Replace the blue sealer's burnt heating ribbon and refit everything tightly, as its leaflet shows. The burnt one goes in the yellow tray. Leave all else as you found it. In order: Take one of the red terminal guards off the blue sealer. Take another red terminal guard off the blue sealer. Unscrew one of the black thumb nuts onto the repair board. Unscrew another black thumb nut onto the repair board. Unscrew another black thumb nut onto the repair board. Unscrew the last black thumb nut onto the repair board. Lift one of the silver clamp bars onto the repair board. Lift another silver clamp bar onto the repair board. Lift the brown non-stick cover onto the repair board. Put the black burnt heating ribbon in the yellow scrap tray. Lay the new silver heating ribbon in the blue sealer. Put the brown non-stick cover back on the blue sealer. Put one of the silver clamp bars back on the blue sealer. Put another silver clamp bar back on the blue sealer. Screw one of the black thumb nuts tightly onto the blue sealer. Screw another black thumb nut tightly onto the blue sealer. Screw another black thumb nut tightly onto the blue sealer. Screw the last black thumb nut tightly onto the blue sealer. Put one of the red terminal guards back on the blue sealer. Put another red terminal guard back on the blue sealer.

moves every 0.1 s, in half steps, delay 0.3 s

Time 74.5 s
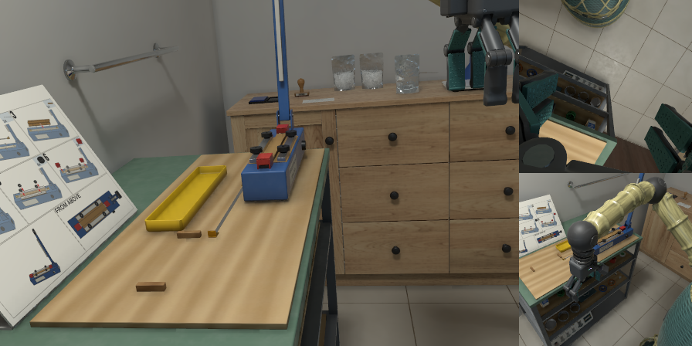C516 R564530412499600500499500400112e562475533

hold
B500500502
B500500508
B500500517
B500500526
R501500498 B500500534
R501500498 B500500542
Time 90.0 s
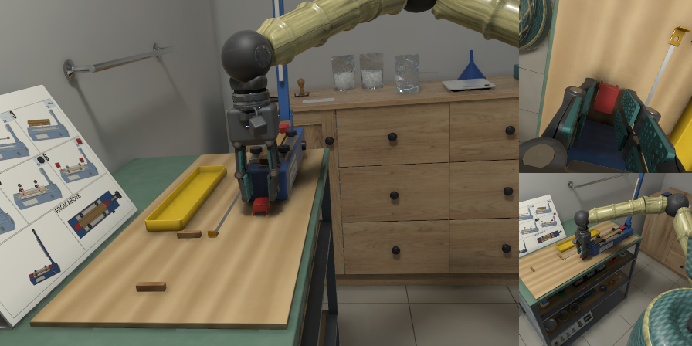C516 R493570487500600500401499517036e588492559

R519462608
R520478618
R520490622
R519498624
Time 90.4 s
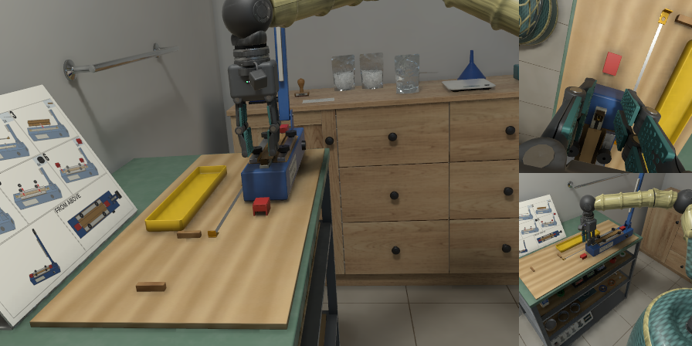C516 R496556503499600500401499517036e598488567

R522502623
R522500623
R520498622
R519500624
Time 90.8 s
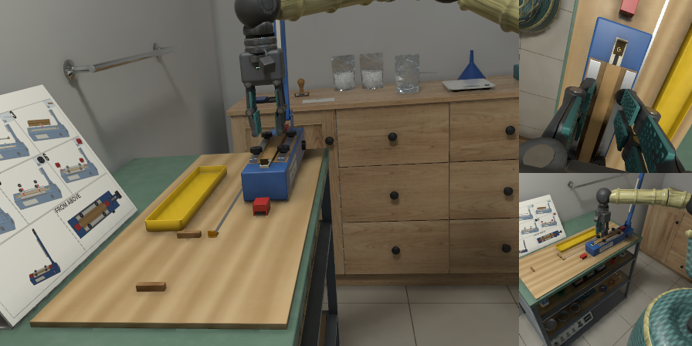C516 R500555527500600500401500517036e608491576

R521504621
R518506610
R513510585
R509512555
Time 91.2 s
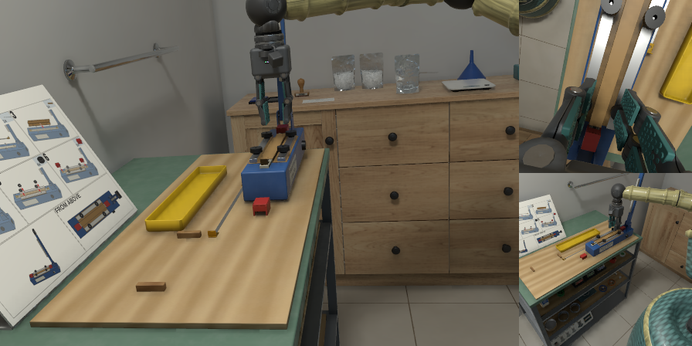C516 R505555555500600500402500517036e620495585

R505508525
R502502505
hold
hold
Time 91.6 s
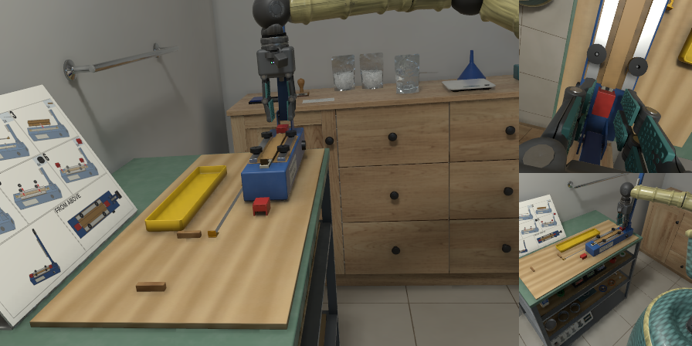C516 R507557572500600500401500517036e627499590

hold
hold
R498514499
R498528499
R498532499
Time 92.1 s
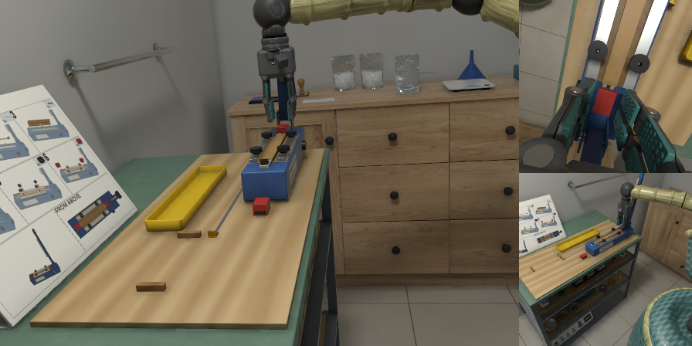C516 R507557572500600501402500517036e627499590

R500526500
R501514498
hold
hold
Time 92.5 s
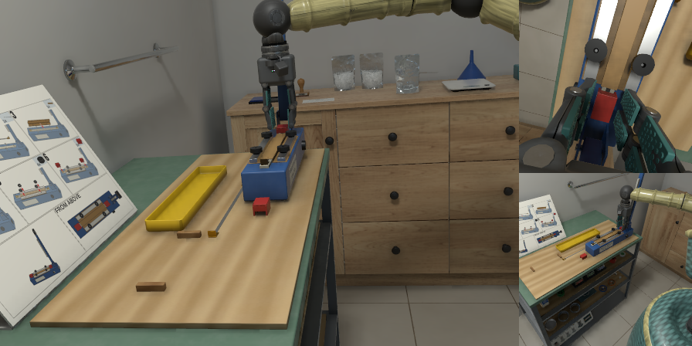C516 R507562572500600501402500517036e626501591

R498500499500500500481
hold
R501498498
hold
hold
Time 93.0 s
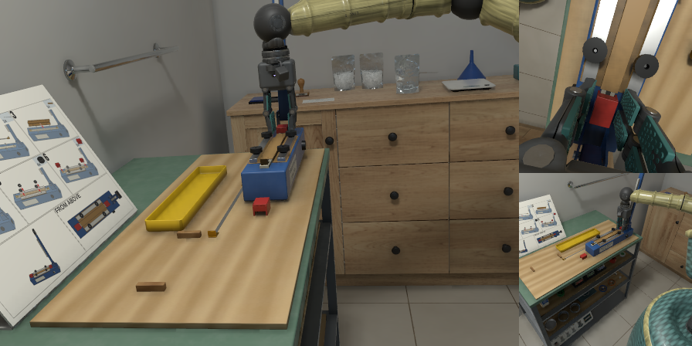C516 R507564572500600501402500517032e626502591

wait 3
R501496498
hold
hold
R501480498
R501464498
R502448496
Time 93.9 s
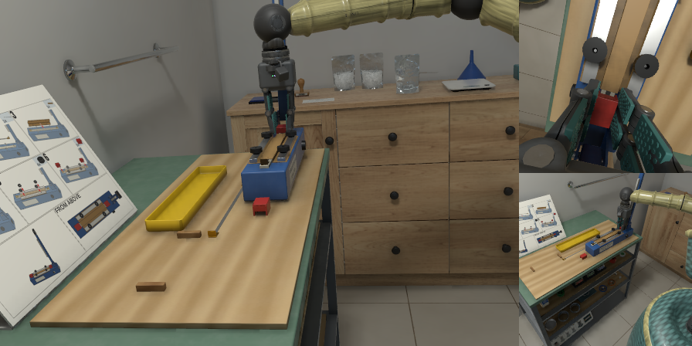C516 R507564572500600500401500517025e626502591

R493444496
R459454487
R425472475
R403496468
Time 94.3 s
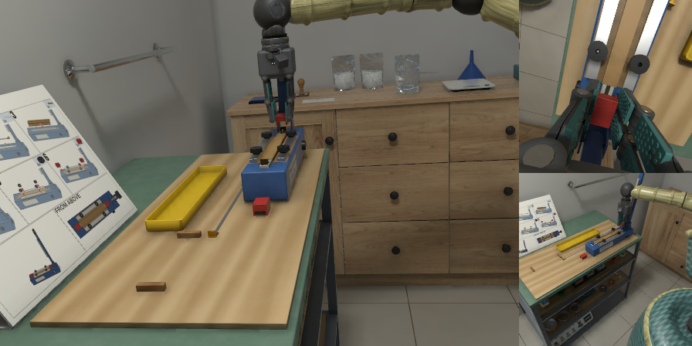C516 R507556572500600500402500517025e627499590

R407516470
R434542480
R463566489
R483578493
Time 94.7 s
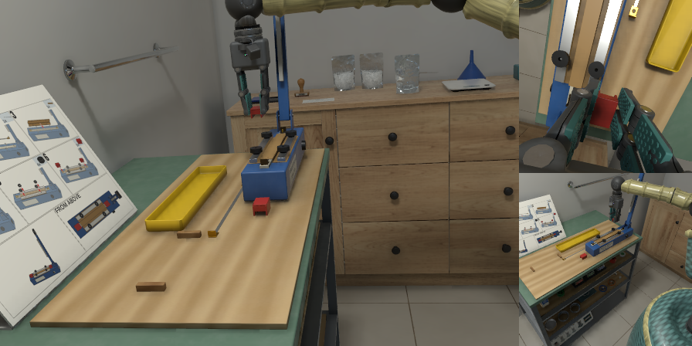C516 R488552566501600500402501517025e608497579

R495580497
R501576498
R502566501
R500548500
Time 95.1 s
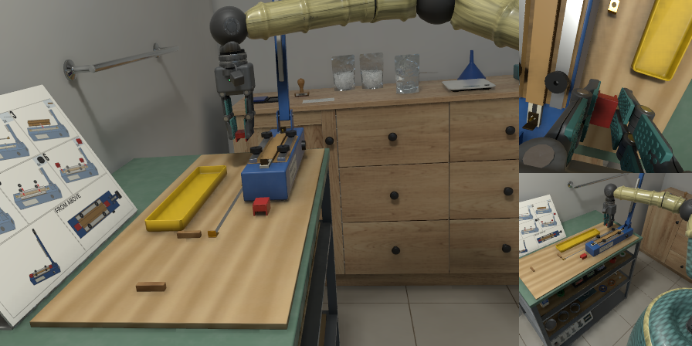C516 R483566564500600501402500517025e603502578

R499530497
R501514498
hold
hold
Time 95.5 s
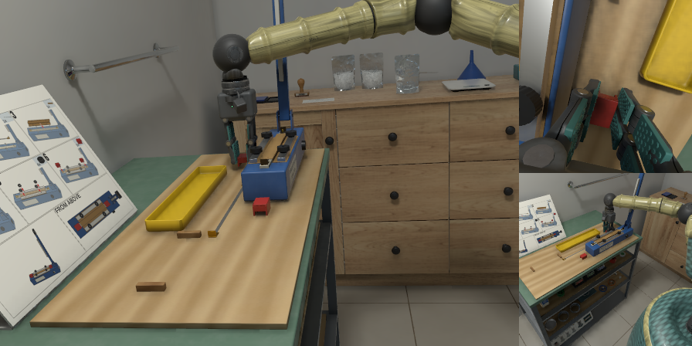C516 R483579564500600501402500517025e602508580

hold
hold
hold
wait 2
R498500499
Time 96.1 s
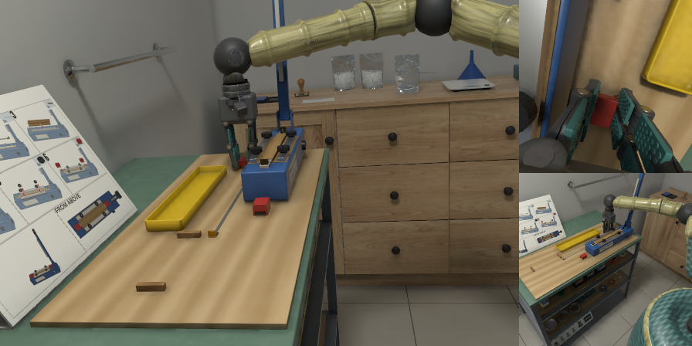C516 R483580564500600501401500517025e602508580

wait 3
R501500498500500500510
hold
R500498500
R500498500
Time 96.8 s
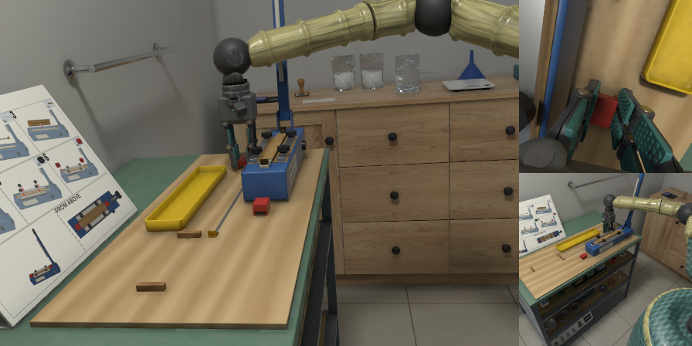C516 R483580564500600501402500517025e602508580

hold
hold
hold
R500478500
R500452500
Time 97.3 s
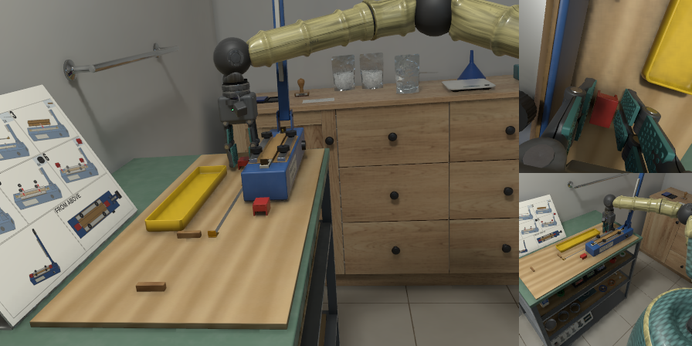C516 R483580564500600500401500517036e602508580

R502420496500508500500
R505402496500520500497
R512404495500550500500
R517416493500582500500
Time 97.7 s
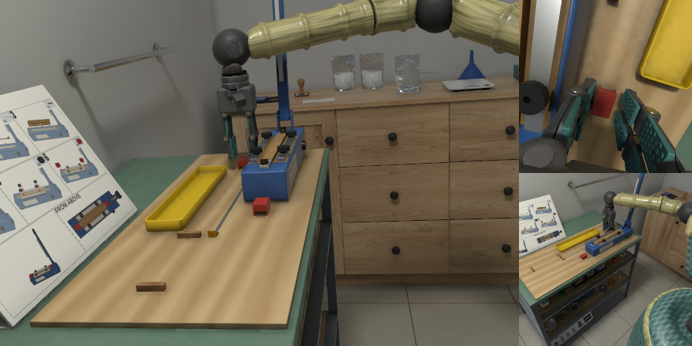C516 R483570564500600500402500520036e603504579

R520442493501596498500e518460492
R520464493501600498500
R519482494498602499500
R520488493500602500500
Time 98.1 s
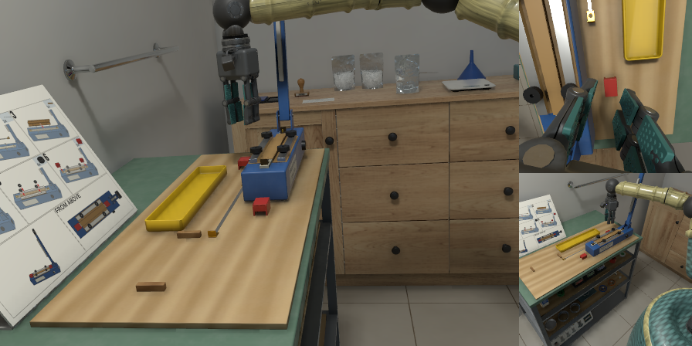C516 R487552563500600501426499568033e606494577

R520494493500600500500
R519500490500600500500
R517502493500602500500
R517502493500602500500
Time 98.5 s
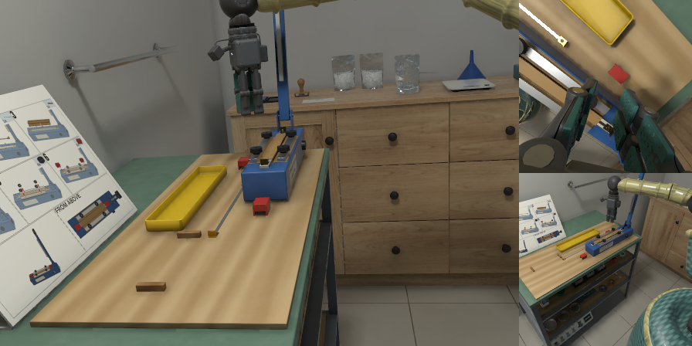C516 R491550561500600501495499600033e611487576

R515502492498602499500
R515506494498602499500
R511508497500600500500
R511510497500604500500
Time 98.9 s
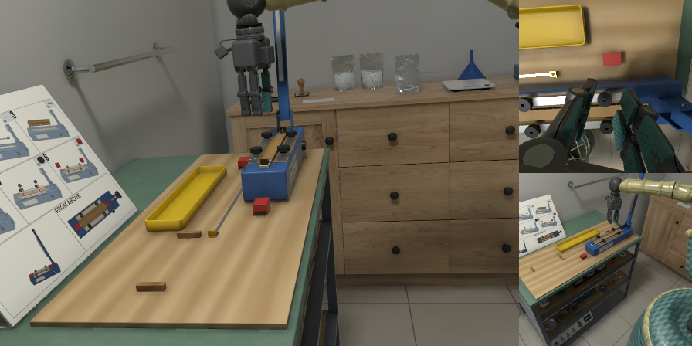C516 R495550560500600500567500574033e614480574

R512512495501606498500
R507512495501604498500
R504514497500606500500
R503516499500600500500
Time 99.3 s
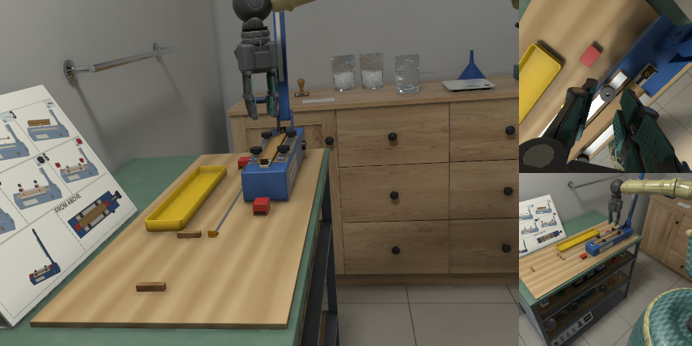C516 R497553559500600501600500505033e615474569

R503514499500590500500
R501508498500556500500
R501502498500520500500
R500500500
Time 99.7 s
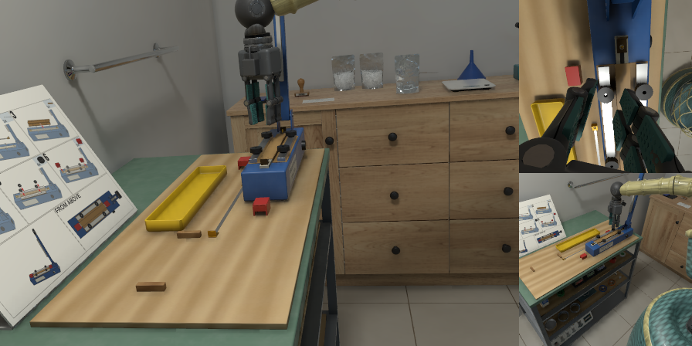C516 R498556559500600501576501435033e614467563

hold
R500500500
R500510500
R500526500
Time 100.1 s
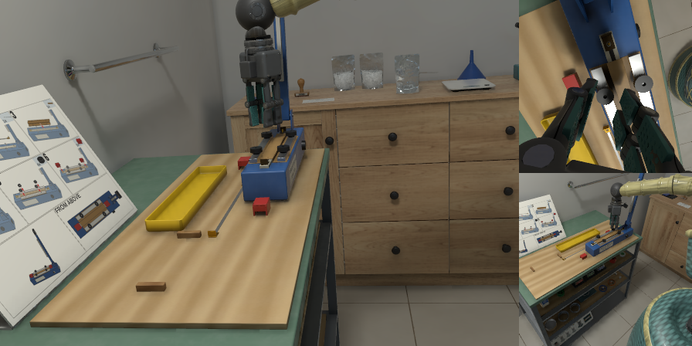C516 R498557559500600500570500428033e614466562

R500532500
R500528500
R501518498
hold
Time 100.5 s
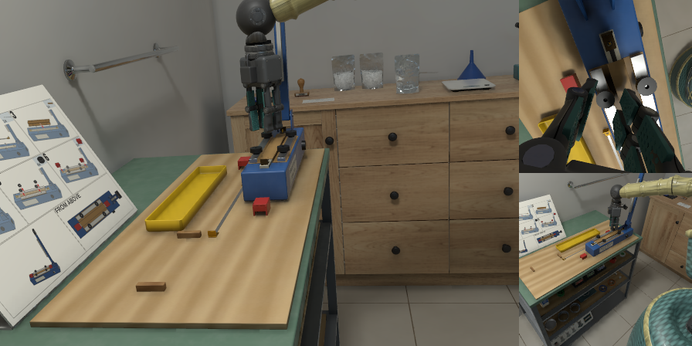C516 R498561559500600500570501429033e614467563

R500500500
R500498500500500500480
hold
hold
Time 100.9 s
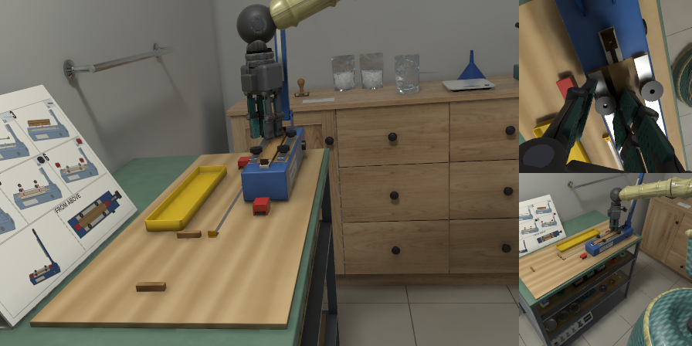C516 R498564559500600500570501429033e613469563

hold
hold
hold
R502500501502458501500
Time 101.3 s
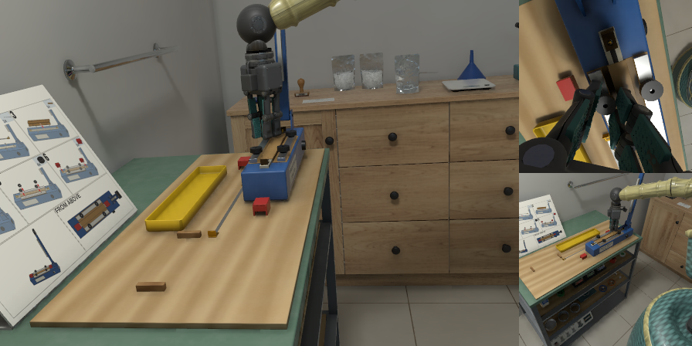C516 R498564559500600500570500429021e613469563

R500500500502414501500
R500500500500398500500
R500500500500394500500
R500500500500394500500
R500500500500394500500
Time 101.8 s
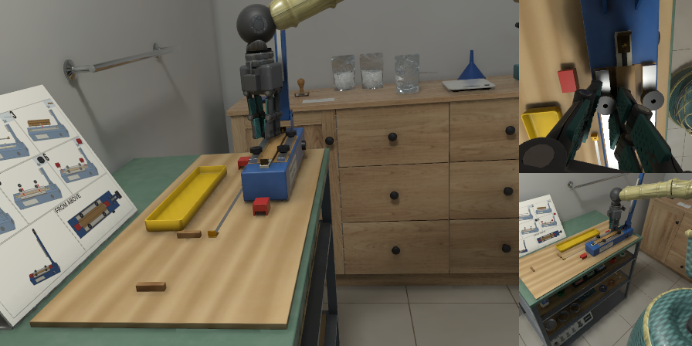C516 R498564559500600501593500463021e614474568

R501500498500394500500
R501500498500394500500
R501500498500392500500
R500500500500394500500
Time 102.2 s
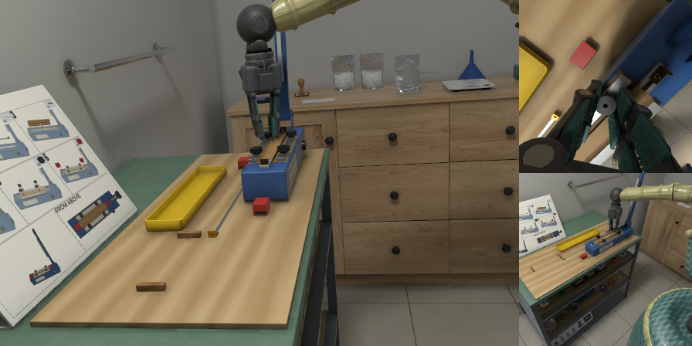C516 R498564559500600501591500542021e615482575

R501500498500394500500
R501500498500396500500
R501500498500398500500
R501500498500398500500
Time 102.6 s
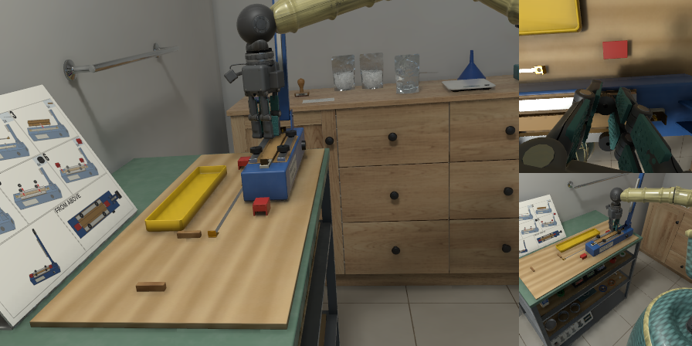C516 R498564559500600501541499591021e616487579

R501500498500398500500
R501500498500398500500
R501500498500400500500
R501500498500400500500
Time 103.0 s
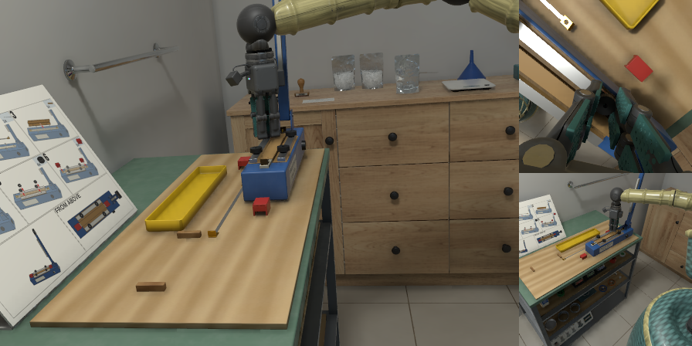C516 R498564559500600500455500589021e616495583

R501500498502398501500
R501500498502398501500
R501500498500398500500
R501500498500398500500
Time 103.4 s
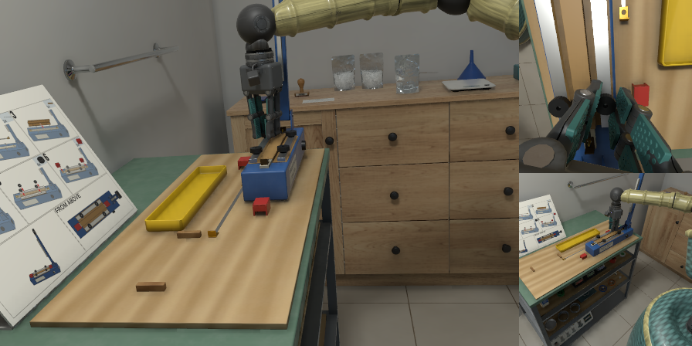C516 R498564559500600500405500532021e616500585

R501500498500398500500
R501500498500398500500
R501500498500398500500
R501500498500400500500
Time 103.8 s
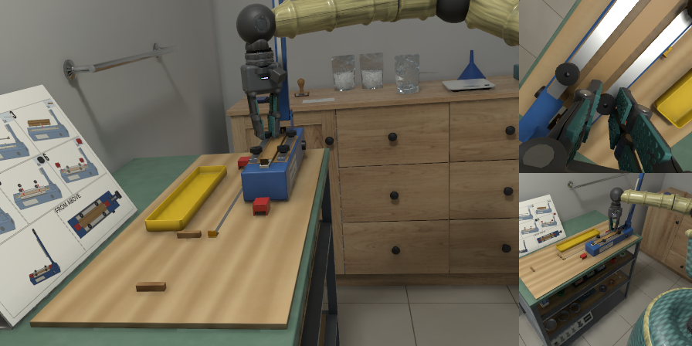C516 R498564559500600500406500465021e615503587

R501500498500418500510
R501500498500456500500
R501500498500506500500
R499498497500558500500
